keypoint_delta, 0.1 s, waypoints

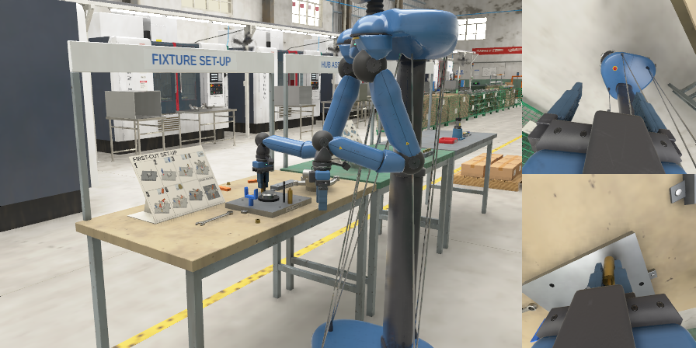R 5 517 2248, 0 100 0, 80 0 60, 21. L 213 441 1628, 0 100 0, 5 0 100, 94. Base. Camera 1432, 0 20 98, 100 1 0

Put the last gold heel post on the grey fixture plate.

R500501500484501487517500513 L500500500 B500500500
